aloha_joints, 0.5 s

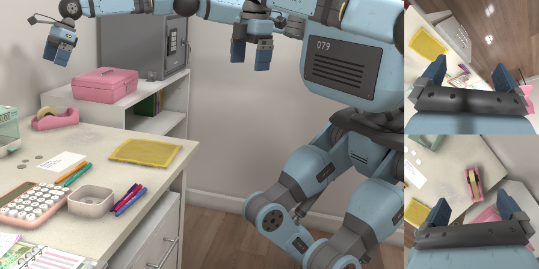R joints 99 33 -119 33 120 -63 164, 866 -535 232, 35 7 -93, 18 -98 -1, 94. L joints 98 26 -84 107 100 -97 82, 508 59 324, 0 0 -100, 0 100 0, 94. Torso joints 221. Camera 1114 889 494, -47 -81 -34, -87 48 6
[1.716, 0.446, -1.467, 1.860, 1.745, -1.692, 1.432, 1.00, 1.720, 0.583, -2.076, 0.571, 2.102, -1.099, 2.863, 1.00, 0.221]

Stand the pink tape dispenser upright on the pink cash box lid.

[1.716, 0.446, -1.467, 1.859, 1.746, -1.692, 1.431, 1.00, 1.651, 0.553, -2.052, 0.504, 2.095, -1.055, 2.870, 1.00, 0.221]
